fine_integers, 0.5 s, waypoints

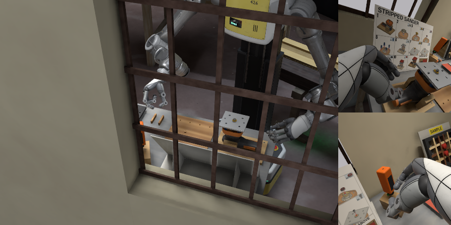R 702 -106 212, 50 56 -66, 80 -58 11, 10, tips 17 32 123, 18 69 124, 7 47 80, -11 44 71. L 494 344 147, 7 -82 -57, -100 -8 0, 27, tips 15 -29 134, 24 -72 136, 6 -72 135, -11 -73 131. Base. Camera 1701 728 1358, -59 -45 -67, -58 81 -4
70166,-10576,21245,-23154,-12529,-11210,988,1661,3225,12273,1822,6943,12396,684,4724,7982,-1100,4367,7100,49446,34389,14730,17174,-15842,8982,2656,1506,-2928,13413,2443,-7197,13566,639,-7212,13508,-1118,-7308,13131,0,0,0

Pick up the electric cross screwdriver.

76565,-16087,20666,-23299,-8695,-13028,995,1675,3220,12272,1821,6924,12387,681,4735,8003,-1103,4367,7059,49448,34394,14736,17168,-15841,8986,2675,1504,-2934,13399,2440,-7251,13530,638,-7245,13493,-1120,-7304,13134,0,-4,-5
